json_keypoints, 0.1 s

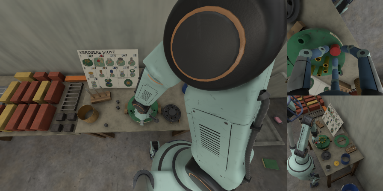R 221 214 95, 0 0 -100, -41 91 0, 37, tips 0 -27 146, 23 13 146, -23 13 147. Base. Head 0 62. Camera 35 210 747, 46 0 -89, 0 -100 0
{"arm": {"points": [220.8, 214.1, 214.8, 232.7, 188.1, 94.8, 209.6, 240.3, 94.8], "thumb": [0.0, -26.7, 146.4], "index": [23.1, 13.5, 146.4], "middle": [-22.6, 13.3, 146.8]}, "base": [0.0, 0.0, 0.000], "head": [0.001, 1.088]}

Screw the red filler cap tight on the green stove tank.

{"arm": {"points": [220.9, 214.0, 214.9, 243.3, 195.7, 95.0, 199.2, 232.8, 94.9], "thumb": [0.0, -26.8, 146.4], "index": [23.1, 13.6, 146.4], "middle": [-22.6, 13.4, 146.9]}, "base": [0.1, 0.0, 0.000], "head": [-0.001, 1.085]}
